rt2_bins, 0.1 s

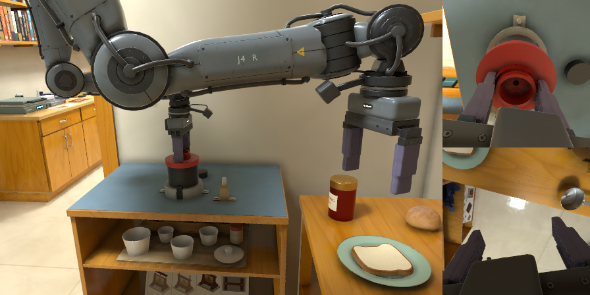R 538 -384 1108, 0 0 -100, 0 -100 0, 94. L 362 232 983, 0 0 -100, 53 85 0, 54. Base. Camera 155 -770 1298, 31 91 -28, 95 -33 -2

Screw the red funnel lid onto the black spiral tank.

0 128 128 128 128 128 128 0 128 128 128 128 128 128 67 128 128 128
